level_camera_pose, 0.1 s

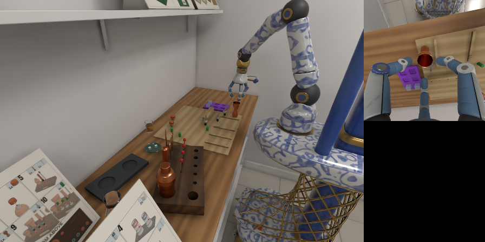R 343 464 1126, -1 100 1, -90 -1 -43, 58, tips 0 -37 146, 32 18 147, -32 18 146. Base. Camera 616, -1 49 87, 100 1 0
R586616531499600501410499457058t500500500i500500500m500500500 B500500500

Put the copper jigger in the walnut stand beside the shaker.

R586617531499600501410500457058
